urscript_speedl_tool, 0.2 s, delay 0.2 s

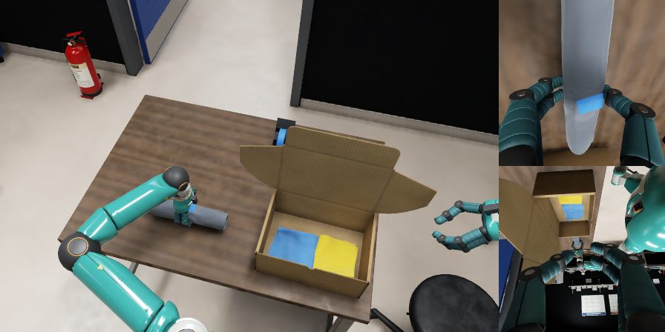R 434 794 420, -68 71 18, -27 -1 -96, 25, tips 0 -22 146, 12 21 147, -12 21 147. L -187 1132 653, 3 99 13, 25 -13 96, 49, tips 0 34 146, 12 -32 147, -12 -32 147. Base. Camera 1184, 1 80 60, 100 -1 0

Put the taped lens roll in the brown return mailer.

speedl(in_tool([0.000, 0.000, 0.000, 0.00, 0.00, 0.00]), a=5) # right
rq_move(204) # right
set_thumb([0.000, 0.000, 0.000]) # right
set_index([0.000, 0.000, 0.000]) # right
set_middle([0.000, 0.000, 0.000]) # right
speedl(in_tool([0.000, 0.002, -0.031, 0.00, 0.00, 0.00]), a=5) # left
rq_move(186) # left
set_thumb([0.000, 0.000, 0.000]) # left
set_index([0.000, 0.000, 0.000]) # left
set_middle([0.000, 0.000, 0.000]) # left
set_base([0.000, 0.000, 0.00])
